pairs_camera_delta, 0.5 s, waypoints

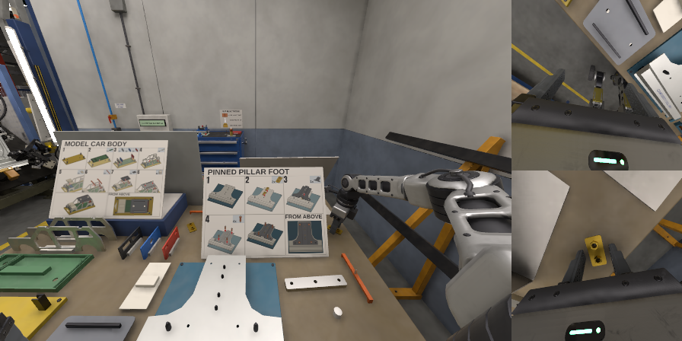R 320 228 684, -9 89 44, 69 -26 67, 44. L -346 258 186, 0 93 37, 84 -20 50, 110. Base. Head -33 22. Camera 478, 0 -93 -37

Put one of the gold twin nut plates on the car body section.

R: position x=+0 y=+2 z=+2 rotation rx=-0.1 ry=+0.1 rz=+0.2 grip=-43 | L: position x=+0 y=+0 z=+1 rotation rx=+0.1 ry=+0.0 rz=+0.0 | base forward=+0 left=+0 turn_left=+0.0
